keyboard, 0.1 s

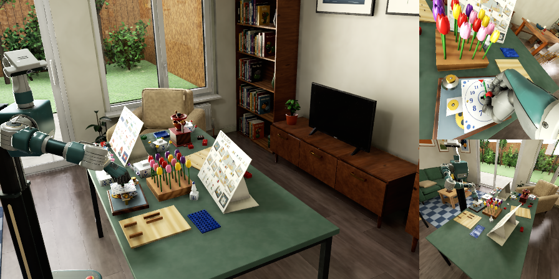R -481 922 1679, 4 98 18, 97 1 -26, 3, tips 18 33 107, 18 58 108, 7 45 66, -10 42 59, -22 41 54. Base. Camera 1787, -1 38 92, 100 4 0

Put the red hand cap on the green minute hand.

-
